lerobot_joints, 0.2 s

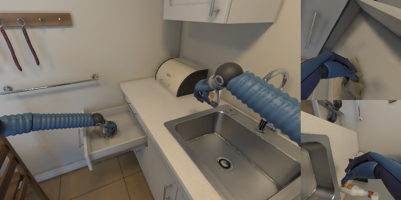R joints 110 43 -85 90 81 -59 -22, 909 -205 1087, 47 -24 -85, 45 89 0, 18, tips 15 25 144, 23 58 142, 6 58 142, -11 58 138. L joints 97 49 -113 81 69 -37 17, 900 412 651, 3 24 -97, -90 42 7, 2, tips 14 -34 144, 22 -51 142, 5 -51 142, -11 -47 137. Torso joints 245. Camera 241 -167 1457, 80 31 -51, 36 -93 0
{"right_j1.pos": 109.7, "right_j2.pos": 43.0, "right_j3.pos": -84.6, "right_j4.pos": 90.3, "right_j5.pos": 80.9, "right_j6.pos": -59.0, "right_j7.pos": -22.4, "right_grip.pos": 16, "right_thumb_x.pos": 15.1, "right_thumb_y.pos": 25.1, "right_thumb_z.pos": 144.4, "right_index_x.pos": 22.9, "right_index_y.pos": 58.5, "right_index_z.pos": 142.1, "right_middle_x.pos": 6.2, "right_middle_y.pos": 58.0, "right_middle_z.pos": 141.7, "right_ring_x.pos": -10.8, "right_ring_y.pos": 58.5, "right_ring_z.pos": 137.8, "left_j1.pos": 97.0, "left_j2.pos": 48.6, "left_j3.pos": -112.6, "left_j4.pos": 80.7, "left_j5.pos": 69.1, "left_j6.pos": -36.8, "left_j7.pos": 17.3, "left_grip.pos": 2, "left_thumb_x.pos": 13.9, "left_thumb_y.pos": -34.1, "left_thumb_z.pos": 143.7, "left_index_x.pos": 22.5, "left_index_y.pos": -50.9, "left_index_z.pos": 141.7, "left_middle_x.pos": 5.5, "left_middle_y.pos": -51.3, "left_middle_z.pos": 142.0, "left_ring_x.pos": -10.8, "left_ring_y.pos": -46.5, "left_ring_z.pos": 137.5, "t1.pos": 245.2}

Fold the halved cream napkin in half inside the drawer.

{"right_j1.pos": 109.7, "right_j2.pos": 42.9, "right_j3.pos": -84.6, "right_j4.pos": 90.3, "right_j5.pos": 80.9, "right_j6.pos": -59.0, "right_j7.pos": -22.5, "right_grip.pos": 15, "right_thumb_x.pos": 14.4, "right_thumb_y.pos": 24.6, "right_thumb_z.pos": 144.4, "right_index_x.pos": 22.9, "right_index_y.pos": 58.6, "right_index_z.pos": 142.1, "right_middle_x.pos": 6.2, "right_middle_y.pos": 57.9, "right_middle_z.pos": 141.7, "right_ring_x.pos": -10.8, "right_ring_y.pos": 58.3, "right_ring_z.pos": 137.3, "left_j1.pos": 96.4, "left_j2.pos": 48.4, "left_j3.pos": -112.5, "left_j4.pos": 80.4, "left_j5.pos": 68.6, "left_j6.pos": -36.5, "left_j7.pos": 17.8, "left_grip.pos": 0, "left_thumb_x.pos": 15.0, "left_thumb_y.pos": -44.4, "left_thumb_z.pos": 142.8, "left_index_x.pos": 21.5, "left_index_y.pos": -45.2, "left_index_z.pos": 139.5, "left_middle_x.pos": 5.4, "left_middle_y.pos": -48.1, "left_middle_z.pos": 140.8, "left_ring_x.pos": -10.8, "left_ring_y.pos": -46.1, "left_ring_z.pos": 137.3, "t1.pos": 245.1}
